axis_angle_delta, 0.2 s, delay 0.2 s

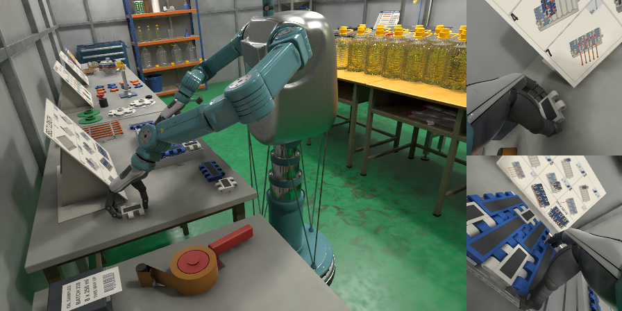R 455 -92 904, 5 -7 -100, 97 26 3, 96, tips 15 -20 118, 21 112 121, 4 110 124. L 582 370 867, 0 0 -100, -97 -23 0, 57, tips 15 -7 125, 21 -79 126, 4 -78 126. Base. Camera 390 1154 1365, -13 -89 -43, -98 18 -8

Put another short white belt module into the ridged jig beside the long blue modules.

right position: 0.0 0.0 -0.4; rotation: -0.62 -0.73 -0.28 0.1; thumb: -0.1 0.4 0.1; index: 0.0 -0.8 0.3; middle: 0.0 -0.5 0.0
left position: 0.0 0.0 0.0; gripper: 4.1; thumb: 0.0 -1.2 -0.1; index: 0.0 0.5 -0.1; middle: 0.0 0.3 -0.2
base: 0.0 0.0 0.0
